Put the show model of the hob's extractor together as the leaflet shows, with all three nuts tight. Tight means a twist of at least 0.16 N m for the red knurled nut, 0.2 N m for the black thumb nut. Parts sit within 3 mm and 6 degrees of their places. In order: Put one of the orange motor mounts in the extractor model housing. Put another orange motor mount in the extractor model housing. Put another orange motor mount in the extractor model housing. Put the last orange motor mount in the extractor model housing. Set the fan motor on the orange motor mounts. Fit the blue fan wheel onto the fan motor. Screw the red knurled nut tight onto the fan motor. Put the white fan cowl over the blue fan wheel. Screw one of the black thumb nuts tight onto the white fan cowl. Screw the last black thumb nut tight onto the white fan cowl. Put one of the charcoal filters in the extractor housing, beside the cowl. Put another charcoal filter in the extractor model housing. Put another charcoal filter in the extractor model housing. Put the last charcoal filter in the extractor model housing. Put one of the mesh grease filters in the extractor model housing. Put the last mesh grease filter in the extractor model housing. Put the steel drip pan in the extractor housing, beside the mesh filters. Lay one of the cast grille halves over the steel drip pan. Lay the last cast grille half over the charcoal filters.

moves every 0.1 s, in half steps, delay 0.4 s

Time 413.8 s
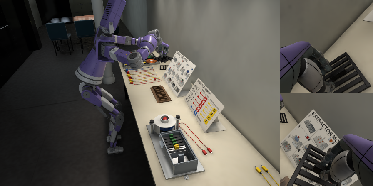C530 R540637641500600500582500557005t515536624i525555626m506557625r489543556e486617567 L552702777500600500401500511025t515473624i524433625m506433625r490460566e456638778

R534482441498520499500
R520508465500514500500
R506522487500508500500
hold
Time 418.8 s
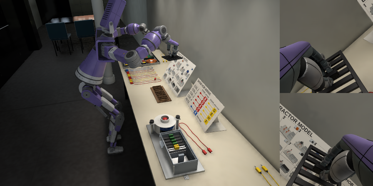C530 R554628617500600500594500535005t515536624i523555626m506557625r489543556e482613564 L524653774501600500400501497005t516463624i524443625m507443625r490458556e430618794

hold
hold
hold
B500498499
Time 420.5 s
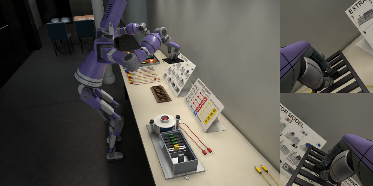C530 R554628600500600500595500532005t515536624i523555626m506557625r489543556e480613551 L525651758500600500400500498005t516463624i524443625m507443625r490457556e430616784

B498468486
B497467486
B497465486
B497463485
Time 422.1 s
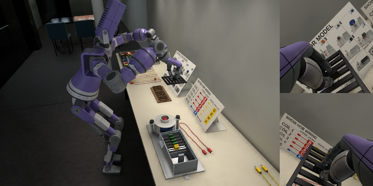C530 R543628518500600500599500516005t515536624i523555626m506557625r489543556e463613483 L542651678500600500401500515005t516463624i524443625m507443625r490457555e453617721

B497456482
B497457482
B497459483
B496459482
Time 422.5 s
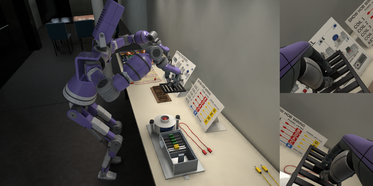C530 R537628494500600500599500511005t515536624i523556626m506557625r489543556e455613463 L544651653500600500402500520005t516463624i524443625m507443625r490457555e457617701

B497459483
B497460484
Lt501485494m499508496 B497461484
B497464484
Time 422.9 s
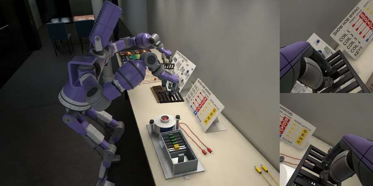C530 R531628470500600500600500505005t515536624i523556626m506557625r489543556e447613443 L545652629500600500403500525005t516463624i524443625m507443625r490457555e461617681

B497465485
B497466486
B497466486
B498469487
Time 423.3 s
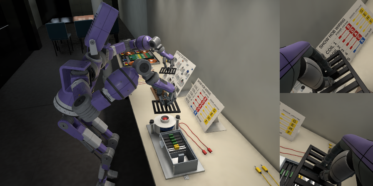C530 R523628448500600500600500501005t515536624i523556626m506557625r489543556e438613425 L545651606500600500404500529005t516463624i524443625m507443625r490457555e464617662

B498470487
B498472488
B498474489
B498477491
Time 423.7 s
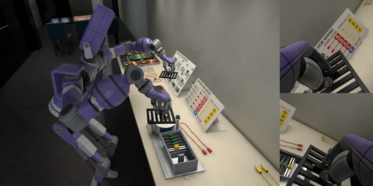C530 R516628429500600500600500497005t515536624i523556626m506557625r489543556e430613410 L544651587500600500406500533005t516463624i524443625m506443625r490457555e465617645

B498479491
B499481492
B499482493
B499484494
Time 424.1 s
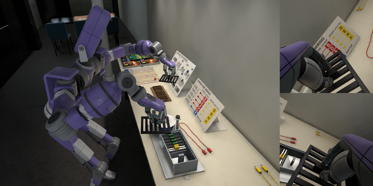C530 R509628414500600500600500493005t515536624i523556626m506557625r489543556e422613397 L543651571500600500407500536005t516463624i524443625m506443625r490457555e466617632

B499487494
B499490495
B499492496
B500494498
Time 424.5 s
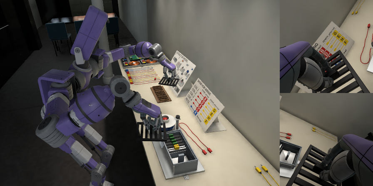C530 R505628405500600500600500491005t515536624i523556626m506557625r489543556e417613389 L542651560500600500408500538005t516463624i524443625m506443625r490457555e466617622

B500496499
hold
hold
hold
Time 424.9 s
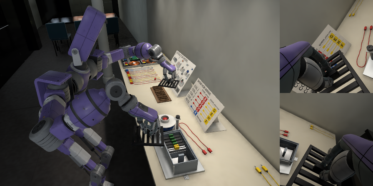C530 R502628400500600500599500490005t515536624i523556626m506557625r489543556e414613384 L541651555500600500408500540005t516463624i524443625m506443625r490457555e466617617

hold
hold
R509512509500498500500
R521526519500496500500
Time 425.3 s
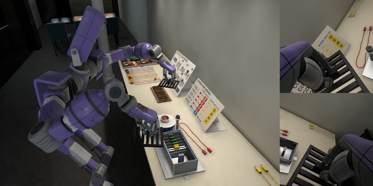C530 R501628399500600500599500490005t515536624i523556626m506557625r489543556e413613383 L541651554500600500408500540005t516463624i524443625m506443625r490457555e466617616

R537546534500492500500
R547558541500490500500
R553570550500488500500
R556572552500488500500
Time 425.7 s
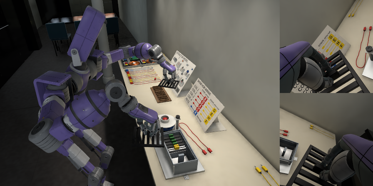C530 R503629400500600500600500491005t515536624i523556626m506557625r489543556e414614383 L541651554500600500408500540005t516463624i524443625m506443625r490457555e466617616

R556572552500488500500
R556572552500488497500
R556576552500488497500
R555572551501490498500i498488495m499494498e550526530
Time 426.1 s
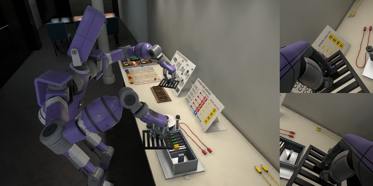C530 R512642409499600500600501498005t515536624i524556626m506557625r489543556e421618385 L541651554500600500408500540005t516463624i524443625m506443625r490457555e466617616

R556570552500490500500
R556572552498490499500
R556574552498490499500
R555572551501490498500
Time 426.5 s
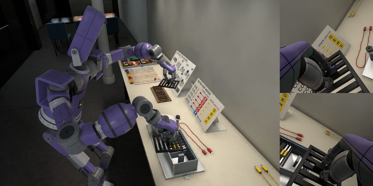C530 R524657419500600500600500506005t515536624i524556626m506557625r489543556e431625391 L541651554500600500408500540005t516463624i524443625m506443625r490457555e466617616

R549574545501490498500
R537568534500490497500
R522558521498492499500
R510540507
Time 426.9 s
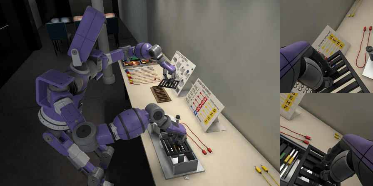C530 R536673430499600500599501514005t515536624i524555626m506557626r489543556e441631399 L541651554500600500408500540005t516463624i524443625m506443625r490457555e466617616

R502522501501498498500
hold
hold
hold
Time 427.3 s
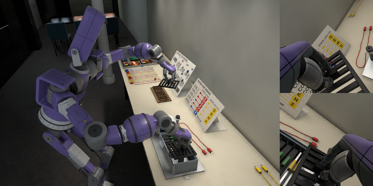C530 R543686436500600500598501520005t515536624i524555626m506557626r489543556e448638407 L541651554500600500408500540005t516463624i524443625m506443625r490457555e466617616

R498498499500502500500
R497502498501510496500
R495506497502518494500e485504490
R495510497503516495500
R500508497503508500500
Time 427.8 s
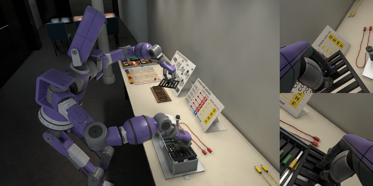C530 R543688436500600500598500520005t515536624i524555626m506557626r489543556e448639408 L541651554500600500408500540005t516463624i524443625m506443625r490457555e466617616

R501508498
R504502498 Li498507498m499509495
R505500496
R508498496
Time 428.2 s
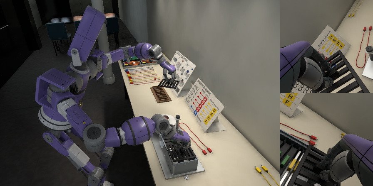C530 R542689436503600501599497511005t515536624i524555626m506557626r489543556e446640406 L541651554500600500408500540005t516463624i524443625m506443625r490457555e466616616

R504500498498500499500
R501500498498500496500m500493496
R500504500496500495500
R499504502496500492500
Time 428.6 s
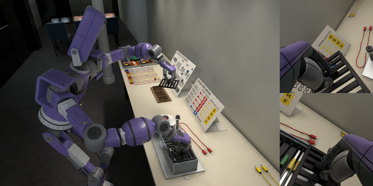C530 R543690435503600502599497511005t515536624i524555626m506557626r489543556e447640407 L541651554500600500408500540005t516463624i524443625m506444625r490457555e466616616

R497506500
R497508500498500496500
R497508500
hold
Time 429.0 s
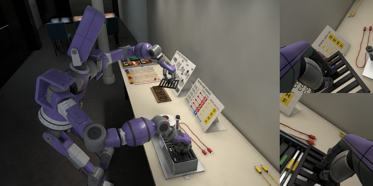C530 R543691435504600501599496511005t515536625i524555626m506557625r489543556e446641407 L541651554500600500408500540005t516463624i524443625m506444625r490457555e466616616

hold
hold
R499500502t502510497i498494498m500496499
Rt500499500i500499500m500499500
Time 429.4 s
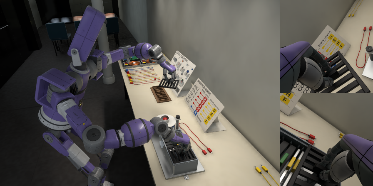C530 R543692435507600499599493511005t515536624i524555626m506557625r489543556e445642406 L541651554500600500408500540005t516463624i524443625m506444625r490457555e466616616

Ri500501500m500501500
Rt500499500i500501500m500502500 Lt500485494i499508497m500507496
Rt500499500i500502500
Rt500498500i500503500m500503500
Rt501493499i500508499m500506499r500498504
Rt501496499i499507499m500504499r500499505
Rt500498500m500502500r501499505
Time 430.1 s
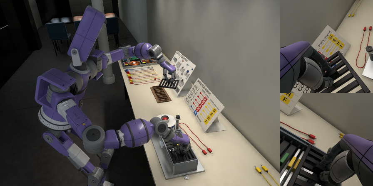C530 R543692435507600499599493511009t515534625i525557626m507559626r489543556e445642406 L541651554500600500408500540005t516463624i524443625m506444625r490457555e466616616

Rr501499505
R500490500r500499505 L500502490500498500500
R498472499r500499504 L498508472500494500500
R491452491500502500500 L498518444500490500500
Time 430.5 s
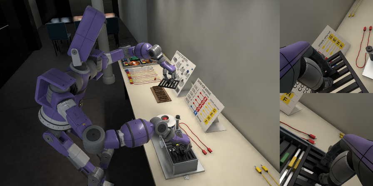C530 R543692435507600499599493511020t515529624i524563625m507564625r489542559e445642406 L541651554500600500408500540005t515463624i524443625m506443625r490457555e466616616

R477436477500504503500 L496526419500486500500
R462424463500506503500e471460458 L496532399500482500500
R452418456500506503500 L495534393500480500500
R448416456500506503500 L494534391500478500500
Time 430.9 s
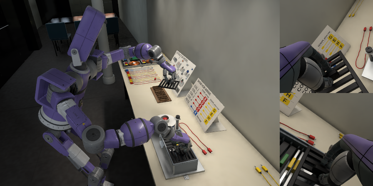C530 R543690435507600499599493511020t515529624i524565625m507564625r490541565e445641406 L541652552500600500407500538005t515463624i524443625m506443625r490457555e467617615

R450412457502506504500 L494534391500478500500e563522412
R452414456502508504500 L495534393501480498500e556520407
R449412454502508504500 L494534391501480498500e552520399
R448416453500508503500 L494534391500480500500e544522396
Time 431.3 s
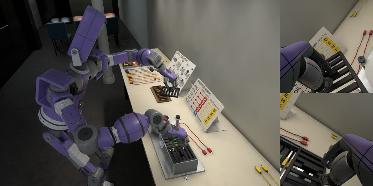C530 R535673428506600498600494507020t515529624i524565625m507564625r490540566e437632396 L540659530500600500403500525005t515463624i524443625m506443625r490457555e481623600

R446416452500506503500 L494534391500482500500e536522391
R446418452502508504500 L496534392500482500500t502485495i498508497e527522389
R446418452502508504500 L496536392500482500500e519520383
R444422451499508504500 L494536391501482498500e511518380
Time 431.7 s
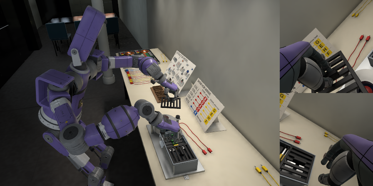C530 R526658420505600499600495502020t515529624i524565625m507564625r490540566e431627391 L539666511500600500401500512005t515463624i524443625m506443625r490457555e489626586

R443420449499506504500 L494534391500482497500e501516378
R443430449502506504500 L494538398498482499500e492516384
R446438452502508504500 L496544409500482500500e482516391
R456464462500508503500 L497548432500484500500e480516414
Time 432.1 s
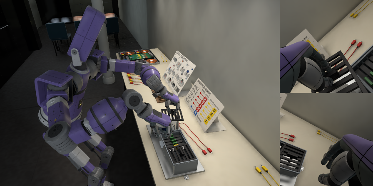C530 R515642411503600500600497497020t515529624i524565625m507564625r490540566e423619386 L538673489499600500400499499005t515463624i524443625m506443625r490457555e495630563

R475498480500504503500 L500540466500490497500
R490518493500502503500 L500530490498494499500
R498516499 L500516500
R500504500
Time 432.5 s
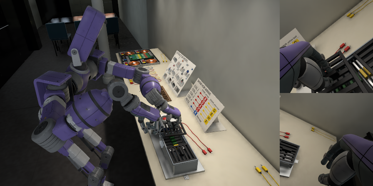C530 R503627400501600500600499492020t515529624i524565625m507564625r490540566e415614383 L537681468499600500401499486005t515463624i524443625m506443625r490457555e494634538

hold
hold
L500500500497500500500
L498504499491500499500
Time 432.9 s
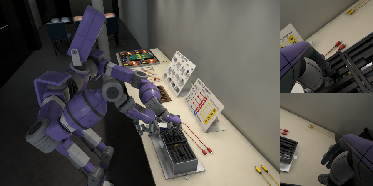C530 R500628398499600500599501489020t515529624i524565625m507564625r490540566e411613383 L537688463500600500402500480005t516463624i524443625m506443625r490457555e491636532

L497508498488500499500
L498510499492500501500
L500510500495500504500
L503506502
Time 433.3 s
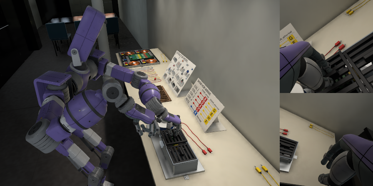C530 R499628398499600500599501489020t515529624i524565625m507564625r490540566e411613383 L537688463500600498402499480005t516463624i524443625m506443625r490457555e491636532

L504502505
R500500500 L504498508
L504498508
L503500502502500497500
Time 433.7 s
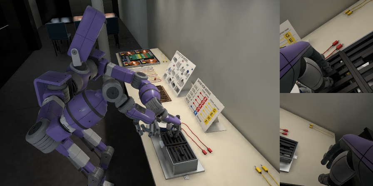C530 R499628398499600500599501489020t515529624i524565625m507564625r490540566e411613383 L536690463498600493402497481005t516463624i524443625m506443625r490457555e491639535

L500504500505500496500
L498504499508500496500
L500504497508498496500
L498506496
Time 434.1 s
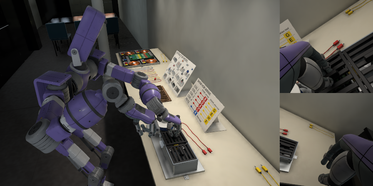C530 R499628398499600500599501489020t515529624i524565625m507564625r490540566e411613383 L537690464499600493402497481005t516463624i524443625m506443624r490457555e492639536

L497508498501500498500
L498506499
L498502499
hold
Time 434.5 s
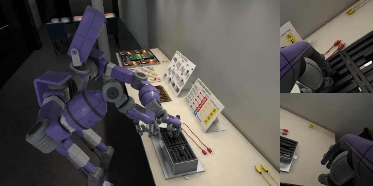C530 R499628398499600500599501489020t515529624i524565625m507564625r490540566e411613383 L537692464502600498402501480005t516464624i524443625m506443624r490457555e491639533

hold
L500500500t501488496i499506498m499505498
Lt500496499i499502499m500502499
Lt500501500i500499500m500499500
Lt500501500i500499500m500499500
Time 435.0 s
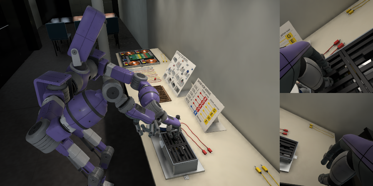C530 R500628398499600500599501489020t515529624i524565625m507564625r490540566e411613383 L537693463502600498402502480005t516463624i524443625m506443624r490457555e491639533

Lt500502500i500498500m500498500
Lt500502500i500498500m500498500
Lt500505500i500495500m500495500r500501502
Lt500504500r500501505
Lr500503506
Lr500502506
L500498500i500499500m500499500r500501505
L500480500r500500504
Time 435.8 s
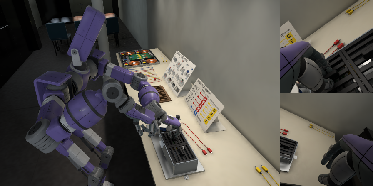C530 R499628398499600500599501489020t515529624i524565625m507564625r490540566e411613383 L537693463502600498402502480014t515468624i524439625m506439625r490457556e491639533

L499460504500502500500
L497444518500512500500
L494436533500524500500e523468561
L493428544502532501500
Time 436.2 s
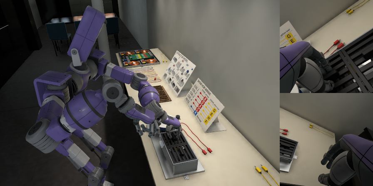C530 R499628398499600500599501489020t515529624i524565625m507564625r490540566e411613383 L537693463502600498402502480019t515470624i524436625m506436625r490460564e491639533

L494426547502536501500
L492424549502538501500
L492424549502540501500
L491424550502540501500
